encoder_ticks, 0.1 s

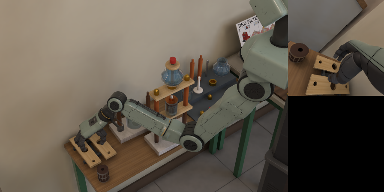R joints -24 23 88 18 -77 -39, 629 320 95, 11 -5 -99, 47 88 1, 62, tips 19 15 149, 31 97 150, 8 97 150, -13 48 79. Torso joints 580. Base. Camera -410 994 1509, 53 -51 -68, -71 -71 -2
1777,2313,3048,2254,1169,1603,62,19,15,149,31,97,150,8,97,150,-13,48,79,580,0,0,2048

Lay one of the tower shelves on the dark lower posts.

1795,2374,2937,2315,1176,1472,63,19,15,149,31,97,150,8,96,150,-13,48,80,580,0,0,2048
